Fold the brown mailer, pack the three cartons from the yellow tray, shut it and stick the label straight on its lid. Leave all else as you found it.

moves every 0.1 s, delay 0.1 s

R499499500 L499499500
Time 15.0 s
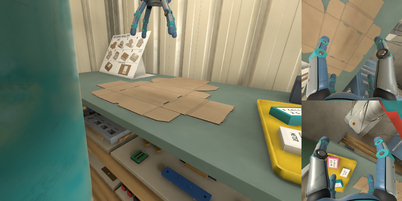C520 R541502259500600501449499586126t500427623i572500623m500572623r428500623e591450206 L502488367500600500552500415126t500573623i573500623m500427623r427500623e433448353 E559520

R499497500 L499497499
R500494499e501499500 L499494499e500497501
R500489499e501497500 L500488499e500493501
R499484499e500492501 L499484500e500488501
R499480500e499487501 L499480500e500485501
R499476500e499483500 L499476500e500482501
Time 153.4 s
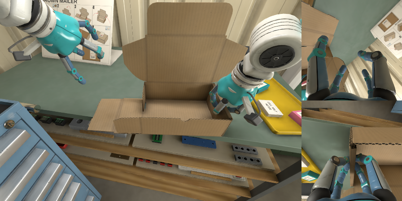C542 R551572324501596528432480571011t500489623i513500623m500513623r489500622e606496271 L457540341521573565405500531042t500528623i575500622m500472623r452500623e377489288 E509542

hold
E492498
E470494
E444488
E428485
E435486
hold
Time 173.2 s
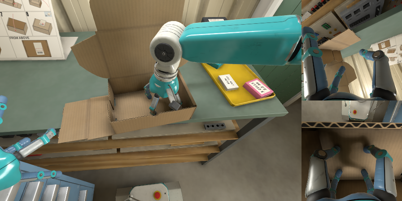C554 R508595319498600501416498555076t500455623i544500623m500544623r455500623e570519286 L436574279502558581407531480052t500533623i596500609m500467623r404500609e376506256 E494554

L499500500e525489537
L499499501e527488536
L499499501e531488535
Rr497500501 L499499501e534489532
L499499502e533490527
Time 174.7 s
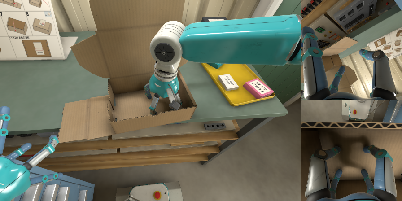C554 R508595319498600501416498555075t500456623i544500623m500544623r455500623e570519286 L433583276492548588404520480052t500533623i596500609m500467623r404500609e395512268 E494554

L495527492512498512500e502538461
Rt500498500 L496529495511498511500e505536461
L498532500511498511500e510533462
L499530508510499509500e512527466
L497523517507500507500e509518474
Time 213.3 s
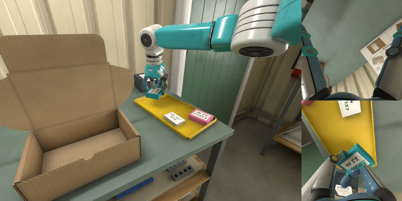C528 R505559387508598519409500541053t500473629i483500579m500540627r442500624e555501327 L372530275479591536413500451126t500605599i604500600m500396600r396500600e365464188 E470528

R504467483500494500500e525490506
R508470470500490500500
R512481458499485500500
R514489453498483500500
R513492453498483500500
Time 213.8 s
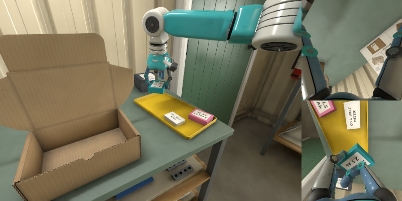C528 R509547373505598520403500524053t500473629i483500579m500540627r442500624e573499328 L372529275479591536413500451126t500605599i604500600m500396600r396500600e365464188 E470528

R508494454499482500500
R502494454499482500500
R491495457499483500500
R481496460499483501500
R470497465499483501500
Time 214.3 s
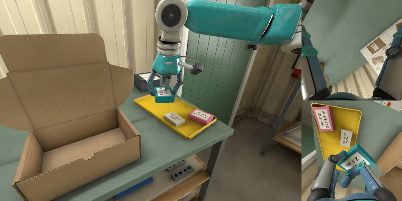C528 R509545349499598520400500492053t500473629i483500579m500540627r442500624e580501326 L372529275479591536413500451126t500605599i604500600m500396600r396500600e365464188 E470528

R463497469500484500500
R459498471500485500500
R458498472500486501500
R457498473500486501500
R457499474500487500500
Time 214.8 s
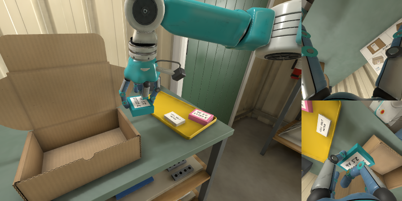C528 R488544333492598519407500464053t500473629i483500579m500540627r442500624e561504327 L372529275479591536413500451126t500605599i604500600m500396600r396500600e365464188 E470528

R456500475501489500500
R456502477501492501500
R455504480500495501500
R458505484
R474503490
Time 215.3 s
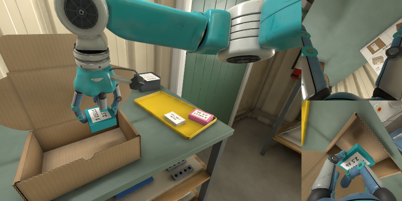C528 R464546322490598518413500450053t500473629i483500579m500540627r442500624e538504322 L372529275479591536413500451126t500605599i604500600m500396600r396500600e365464188 E470528

R491500496
hold
hold
R499516497
R498534496
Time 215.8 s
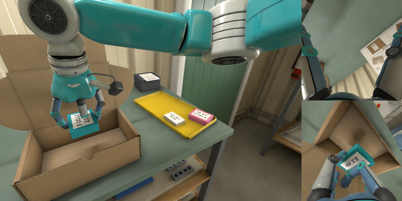C528 R459550320489598518413500450053t500473629i483500579m500540627r442500624e536505321 L372529275479591536413500451126t500605599i604500600m500396600r396500600e365464188 E470528

R499543496
R499540497
R499531496
R500520498
R501512499
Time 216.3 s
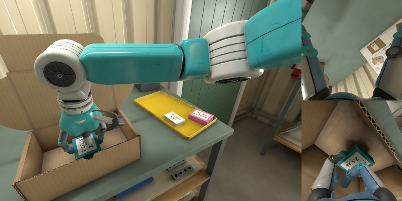C528 R458568319490598518413500450053t500473629i483500579m500540627r442500624e536514316 L372529275479591536413500451126t500605599i604500600m500396600r396500600e365464188 E470528

R501508499
R500505499
R500503499
hold
hold
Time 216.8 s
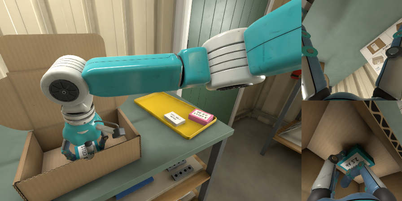C528 R458572319489598518413500450053t500473629i483500579m500540627r442500624e536515315 L372529275479591536413500451126t500605599i604500600m500396600r396500600e365464188 E470528

Rt500496499m500510500
Rt500490499m500514500
Rt500488499m500514499
R501500500t500488499m500509498
Rt500490498m500505498
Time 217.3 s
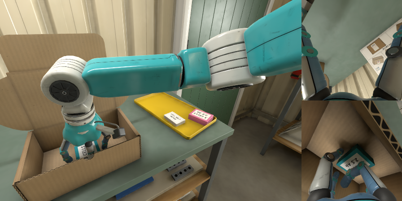C528 R458573319489598518413500450080t500460628i483500579m500554627r442500624e536515315 L372529275479591536413500451126t500605599i604500600m500396600r396500600e365464188 E470528

Rt500491497m500503498
R500498499t500491497m500502498
Rt500490497m500501498
Rt500494498m500499499
Rm500498499
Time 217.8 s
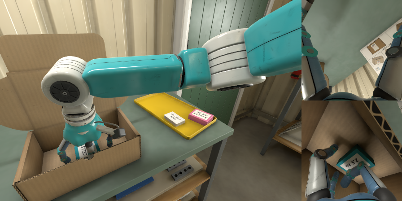C528 R458573319489598518413500450094t500447624i483500579m500554624r442500624e536515315 L372529275479591536413500451126t500605599i604500600m500396600r396500600e365464188 E470528

Rm500498499
hold
R500495500
R500477500
R501457500
R506448501
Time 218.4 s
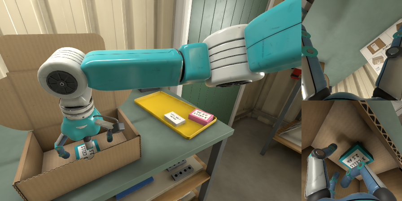C528 R458564319489598518413499450093t500447624i483500579m500553623r442500624e536512317 L372529275479591536413500451126t500605599i604500600m500396600r396500600e365464188 E470528

R512449504e508476516
R525460508499501499500
R538471513498503498500
R545484518497508498500
R546491522498512499500
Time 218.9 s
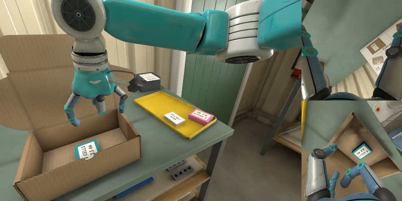C528 R473545325491598516411500455093t500447624i483500579m500553623r442500624e549504326 L372530275479591536413500451126t500605599i604500600m500396600r396500600e365464188 E470528

R542495522499516500500
R538497522499518500500
R535498521499518499500
R535499521500518499500
R534499520500519500500
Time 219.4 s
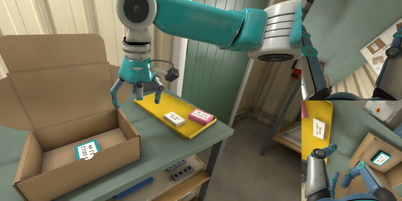C528 R494544336497599516401499485093t500447624i483500579m500553623r442500624e567504327 L372530275479591536413500451126t500605599i604500600m500396600r396500600e365464188 E470528

R533499520500519500500
R530500519500518500500
R527501518500518500500
R523501515499518500500
R519502513499518500500
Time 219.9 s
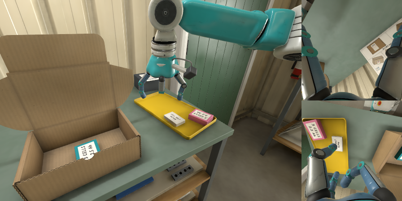C528 R509545346502599516402499519093t500447624i483500579m500553623r442500624e579503326 L372530275479591536413500451126t500605599i604500600m500396600r396500600e365464188 E470528

R515503511500519500500
R512505510500519499500
R509505509500518499500
R507505508500518500500
R506505507500518500500
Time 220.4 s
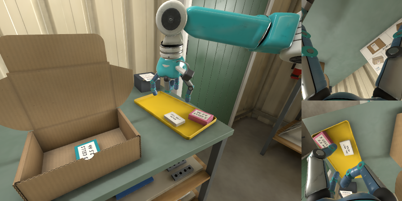C528 R516548352508599513416499555093t500447624i483500579m500553623r442500624e581505325 L372530275479591536413500451126t500605599i604500600m500396600r396500600e365464188 E470528

R505506506500518500500
R504506506500519500500
R504505506500518500500
R504505506500518500500e498499501
R504506505500517500500e499494503
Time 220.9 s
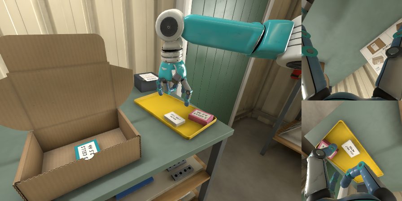C528 R518552356511599509437500578093t500447624i483500579m500553623r442500624e579507324 L372530275479591536413500451126t500605599i604500600m500396600r396500600e365464188 E470528

R502503504500511500500e500495502
R501500501
hold
hold
R503511501500501500500
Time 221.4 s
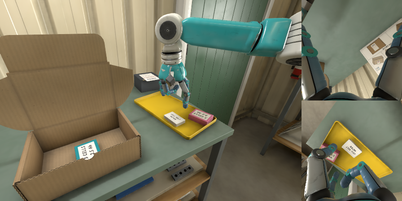C528 R518553357512599508445500583093t500447624i483500579m500553623r442500624e579506325 L372530275479591536413500451126t500605599i604500600m500396600r396500600e365464188 E470528

R506524503500503500500
R507530503500503500500
R505529502500503500500
R504530501
R502528500
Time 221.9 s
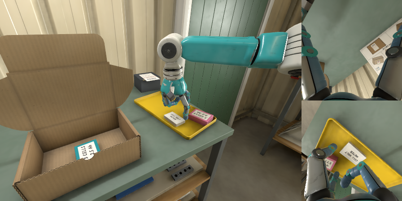C528 R521568358513599507449501586093t500447624i483500579m500553623r442500624e579512322 L372530275479591536413500451126t500605599i604500600m500396600r396500600e365464188 E470528

R501517499
R501504500501500501500
hold
hold
R500499499t500512500m500491500
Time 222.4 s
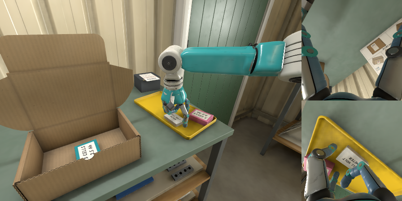C528 R521573358512599507449500586093t500447624i483500579m500553623r442500624e579514321 L372530275479591536413500451126t500605599i604500600m500396600r396500600e365464188 E470528

Rt500518501m500488500
Rt500510503m500495503
Rt500509503m500495502
Rt500511502m500495502
Rt500514500m500492501
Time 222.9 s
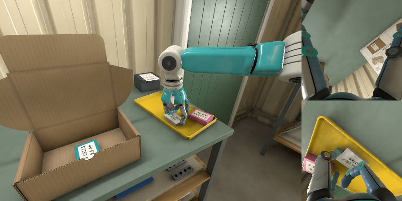C528 R521573358512599507449500586067t500465627i483500579m500545626r442500624e579514321 L372530275479591536413500451126t500605599i604500600m500396600r396500600e365464188 E470528

Rt500516498m500492501
Rt500517497m500490500
Rt500518497
Rt500518496m500487500
Rt500519495
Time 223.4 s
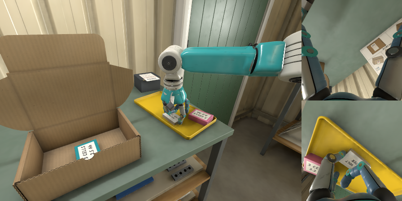C528 R521573358512599508449499586065t500474628i483500579m500552626r442500624e579514321 L372530275479591536413500451126t500605599i604500600m500396600r396500600e365464188 E470528

Rt500518494m500483500
R501498500
R501492500
R500483499
R499469499
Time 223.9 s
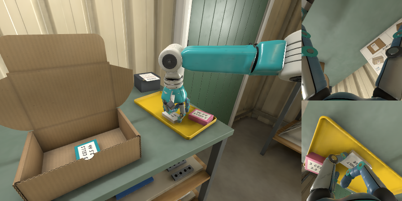C528 R521570358512599507449500586064t500477627i483500579m500555626r442500624e580512321 L372530275479591536413500451126t500605599i604500600m500396600r396500600e365464188 E470528

R499461499
R499471500
hold
hold
R501499499
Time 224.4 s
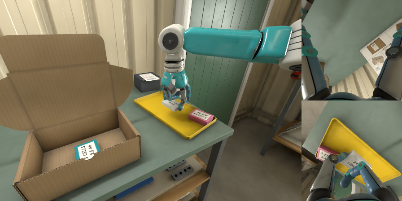C528 R521559358512599507449500586064t500478627i483500579m500555626r442500624e580508323 L372530275479591536413500451126t500605599i604500600m500396600r396500600e365464188 E470528

R500496498
R499482497500497500500
R497469496500492500500
R496471494500487500500
R496482493500484500500
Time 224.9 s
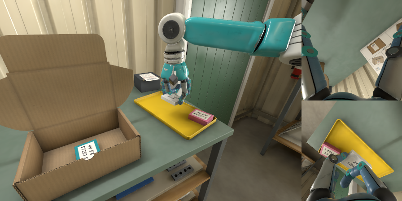C528 R519549356511599509438499578064t500478627i483500579m500555626r442500624e581504325 L372530275479591536413500451126t500605599i604500600m500396600r396500600e365464188 E470528

R496490492500482500500
R495493492500481500500
R495494491501482500500
R494494491501482500500
R493494491500482500500
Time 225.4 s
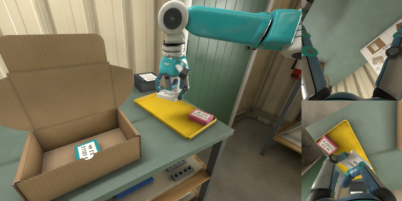C528 R517546353508599513417499556064t500478627i483500579m500555626r442500624e582502326 L372530275479591536413500451126t500605599i604500600m500396600r396500600e365464188 E470528

R492495490500482500500
R490496489500482500500
R488496488500482500500
R485496487500482500500
R482497485500482500500
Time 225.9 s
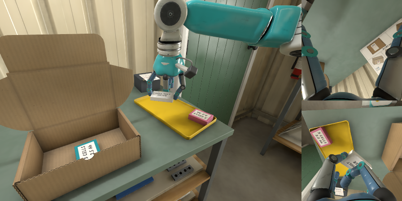C528 R510545347503599515403499525064t500478627i483500579m500555626r442500624e580501326 L372530275479591536413500451126t500605599i604500600m500396600r396500600e365464188 E470528

R478497484500482500500
R475497482500482500500
R472498481499482500500
R469499480499482500500
R468498479500481500500
